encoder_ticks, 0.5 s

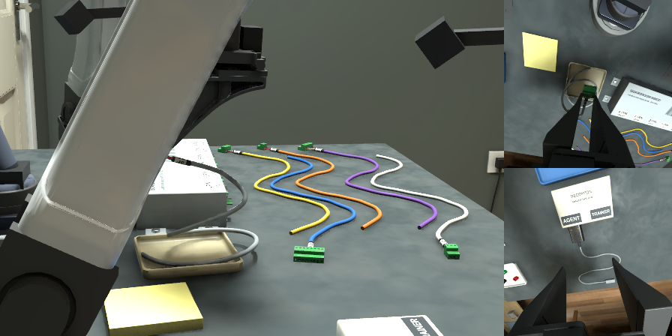R joints 1 28 69 86 91 1, 400 -298 927, -4 -2 -100, 1 100 -2, 75. L joints 64 15 86 81 88 73, 154 -8 930, -5 2 -100, -15 99 2, 19. Camera 143 -694 1073, 14 96 -25, 99 -14 1
2055,2365,2833,3022,3082,2060,75,2781,2219,3027,2970,3049,2877,19

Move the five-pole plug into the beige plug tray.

2055,2365,2833,3022,3082,2060,75,2752,2236,3208,2789,2989,2858,9
